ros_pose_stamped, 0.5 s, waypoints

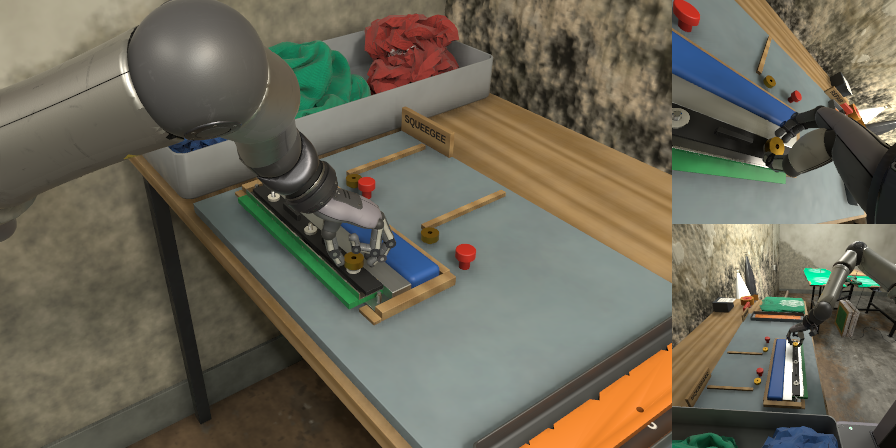R 473 -193 60, -1 0 -100, 90 -43 -1, 25, tips 15 20 104, 19 57 104, 5 58 103, -9 34 54. Base. Camera 85 -756 582, 44 69 -57, 83 -55 -3
pose: {position: {x: 0.4728, y: -0.1926, z: 0.0597}, orientation: {x: -0.845, y: -0.534, z: 0.003, w: 0.003}}
gripper: {position: 0.0251}
thumb: {thumb_x: 0.0146, thumb_y: 0.0201, thumb_z: 0.1038}
index: {index_x: 0.0193, index_y: 0.0573, index_z: 0.1041}
middle: {middle_x: 0.0049, middle_y: 0.0582, middle_z: 0.1034}
ring: {ring_x: -0.0086, ring_y: 0.0340, ring_z: 0.0535}
base: {forward: 0.0000, left: 0.0000, turn_left: 0.000}

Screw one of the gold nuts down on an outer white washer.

pose: {position: {x: 0.4719, y: -0.1922, z: 0.0600}, orientation: {x: -0.631, y: -0.775, z: -0.002, w: 0.000}}
gripper: {position: 0.0045}
thumb: {thumb_x: 0.0150, thumb_y: 0.0446, thumb_z: 0.0956}
index: {index_x: 0.0188, index_y: 0.0467, index_z: 0.1019}
middle: {middle_x: 0.0049, middle_y: 0.0472, middle_z: 0.1008}
ring: {ring_x: -0.0086, ring_y: 0.0339, ring_z: 0.0520}
base: {forward: -0.0002, left: 0.0001, turn_left: 0.000}
